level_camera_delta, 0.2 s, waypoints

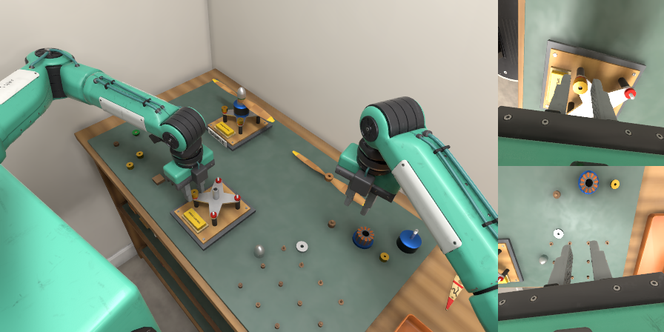R 223 553 402, 0 100 -1, 78 0 -63, 25. L -127 682 527, 0 100 0, 69 0 72, 29. Base. Camera 769, 1 74 67, 100 -1 0

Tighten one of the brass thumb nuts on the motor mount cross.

R500500500500500500500 L499501499500443500500 B500500500
